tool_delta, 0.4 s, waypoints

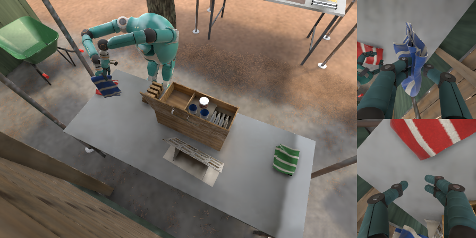R -683 1243 1043, 2 92 -39, 75 25 61, 34, tips 0 -26 145, 12 25 147, -12 25 146. L -550 1002 913, -19 92 -35, 8 -34 -94, 1, tips 0 11 146, 12 -7 147, -12 -7 146. Base. Camera 1382, -3 87 49, 100 3 0

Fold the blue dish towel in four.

R500500500t500499500i500501500m500500500 L503523503501503470499t500482492i500513494m500511495 B500500500
